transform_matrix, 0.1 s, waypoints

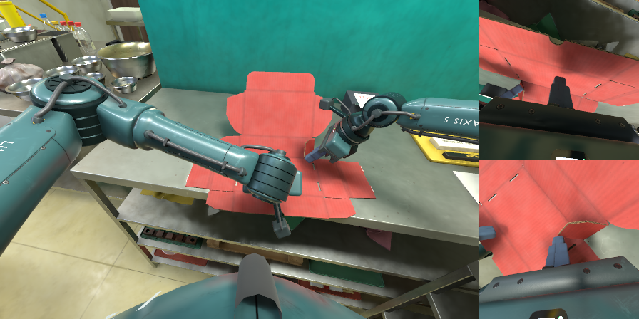R 530 -167 47, 24 43 -87, 88 -47 1, 0. L 430 -56 41, 59 -13 -80, 8 99 -10, 0. Base. Head 4 44. Camera 111 5 429, 72 5 -69, 6 -100 0
right matrix: 0.402 0.883 0.241 0.530 0.773 -0.469 0.428 -0.167 0.491 0.014 -0.871 0.047; gripper: 0.000
left matrix: -0.804 0.078 0.590 0.430 0.003 0.992 -0.127 -0.056 -0.595 -0.101 -0.798 0.041; gripper: 0.000
base: 0.000 0.000 0.000
head: 0.063 0.763

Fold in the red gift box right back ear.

right matrix: 0.320 0.934 0.158 0.518 0.857 -0.356 0.372 -0.163 0.404 0.017 -0.915 0.049
left matrix: -0.823 0.050 0.566 0.380 0.031 0.999 -0.043 -0.046 -0.568 -0.018 -0.823 0.041
